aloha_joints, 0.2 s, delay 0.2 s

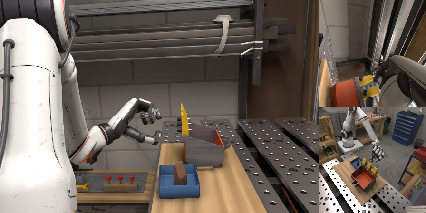R joints -22 21 122 -147 95 74, 684 -32 1099, 39 -86 -31, 76 12 64, 27, tips 23 33 155, 23 100 156, 9 62 105, -14 58 94, -30 55 84. Torso joints 513. Base. Camera -135 -185 1373, 95 18 -24, 18 -98 -5
[-0.378, 0.368, 2.132, -2.571, 1.657, 1.294, 0.20, 0.023, 0.033, 0.155, 0.023, 0.100, 0.156, 0.009, 0.062, 0.105, -0.014, 0.058, 0.094, -0.030, 0.055, 0.084, 0.513, 0.000, 0.000, 0.000]

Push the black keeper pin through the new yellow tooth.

[-0.502, 0.251, 2.136, -2.461, 1.689, 1.141, 0.20, 0.023, 0.032, 0.155, 0.024, 0.101, 0.156, 0.008, 0.062, 0.105, -0.014, 0.058, 0.093, -0.030, 0.055, 0.084, 0.513, 0.000, 0.000, 0.000]
